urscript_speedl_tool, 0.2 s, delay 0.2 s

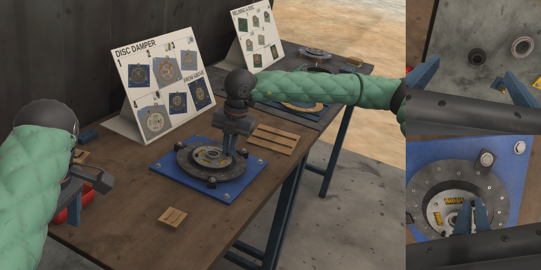R 155 651 1099, 0 100 1, 93 0 -36, 8. L -182 531 550, 0 100 0, -32 0 -95, 110. Camera 707, 6 48 87, 99 -12 0

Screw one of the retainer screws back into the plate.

speedl(in_tool([0.001, 0.000, 0.002, -0.01, -0.01, 0.67]), a=5) # right
rq_move(202) # right
speedl(in_tool([0.000, 0.000, 0.000, 0.00, 0.00, 0.00]), a=5) # left
rq_move(0) # left
